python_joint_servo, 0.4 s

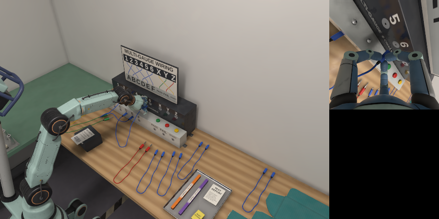R joints 10 13 75 13 39 44, 692 -79 157, 65 0 -76, 38 -86 33, 10, tips 0 -14 132, 10 5 131, -12 7 133. Torso joints 19. Base. Camera -168 -976 1186, 58 50 -65, 64 -77 -3
arm.servo_j([0.171, 0.220, 1.306, 0.222, 0.681, 0.768])
arm.gripper.move(0.010)
arm.move_thumb(0.000, -0.014, 0.132)
arm.move_index(0.010, 0.005, 0.131)
arm.move_middle(-0.012, 0.007, 0.133)
torso.move(0.019)
base.move(0.000, 0.000, 0.000)

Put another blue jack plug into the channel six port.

arm.servo_j([0.169, 0.252, 1.257, 0.216, 0.697, 0.776])
arm.gripper.move(0.000)
arm.move_thumb(0.000, -0.006, 0.126)
arm.move_index(0.009, 0.006, 0.131)
arm.move_middle(-0.003, -0.003, 0.124)
